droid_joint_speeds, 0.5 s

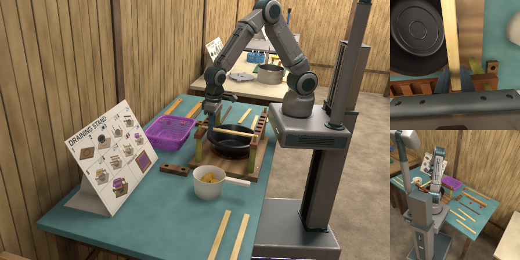R joints -14 31 18 109 -14 42 57, 484 234 171, 0 1 -100, 29 96 1, 19. Torso joints 533. Base. Camera 552 1534 771, 0 -90 -43, -100 -2 4

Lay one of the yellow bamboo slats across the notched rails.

[0.00, 0.00, 0.00, 0.01, 0.00, -0.01, 0.00, 0.71, 0.000, 0.000, 0.000, 0.000]
